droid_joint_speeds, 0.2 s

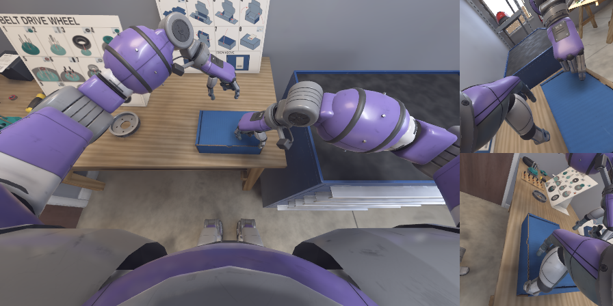R joints 56 50 -70 127 53 -62 9, 327 -68 85, -4 -9 -100, 46 88 -10, 40, tips 15 10 124, 15 85 126, 6 44 74, -10 41 66. L joints 67 26 -57 80 86 -72 -49, 484 18 128, 0 -4 -100, -1 100 -4, 45, tips 15 -6 125, 15 -87 126, 6 -44 74, -10 -40 66. Torso joints 525. Base. Head 0 66. Camera 81 0 537, 41 0 -91, 0 -100 0

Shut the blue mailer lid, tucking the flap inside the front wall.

[0.01, 0.01, 0.01, 0.01, 0.02, 0.00, 0.00, 0.60, 0.000, 0.000, 0.000, 0.000, 0.000, 0.000, 0.000, 0.000, 0.000, 0.000, 0.000, 0.000, 0.00, 0.00, 0.00, -0.01, 0.01, -0.01, 0.02, 0.53, 0.000, 0.000, 0.000, 0.000, 0.000, 0.000, 0.000, 0.000, 0.000, 0.000, 0.000, 0.000, 0.000, 0.000, 0.000, 0.00, 0.00, 0.00]
